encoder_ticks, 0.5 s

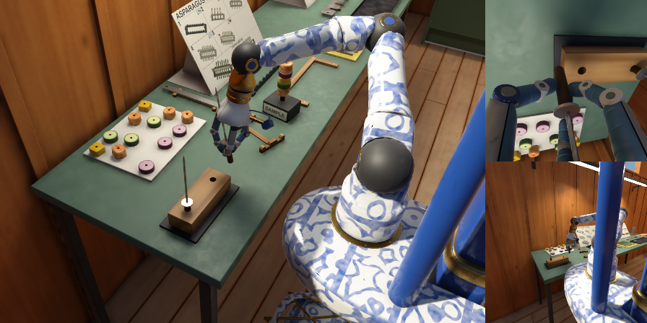R joints -105 -67 -88 122 -64 68 -20, 448 -29 924, 9 22 -97, 43 87 24, 10, tips 0 -21 145, 9 5 145, -7 4 144. Torso joints 518. Base. Camera 11 714 1676, 34 -65 -68, -87 -49 3
851,1284,1052,3433,1322,2817,1821,10,0,-21,145,9,5,145,-7,4,144,518,0,0,2048

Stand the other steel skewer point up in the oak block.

801,1270,1039,3448,1313,2747,1700,0,0,-10,140,2,-6,139,-4,2,142,520,0,0,2048
